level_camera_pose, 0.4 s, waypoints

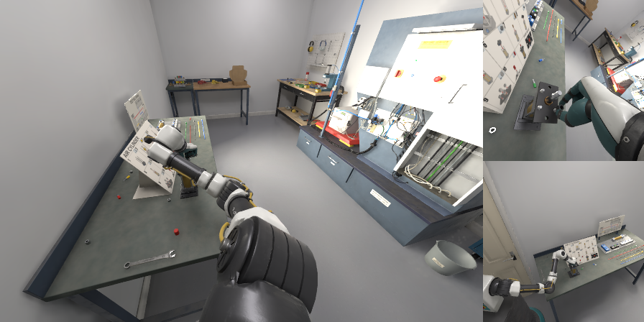R -255 456 626, 0 100 2, 10 -2 100, 2, tips 15 35 124, 16 57 126, 7 45 63, -10 43 56, -22 42 51. Base. Head -74 35. Camera 1510, 1 58 82, 100 -1 0
R436614406500600502510498600002t500500500i500500500m500500500r500500500l500500500 B500500500 E500500

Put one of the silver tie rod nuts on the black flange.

R436617406501600503510497599000t501513496i502489496l501499500
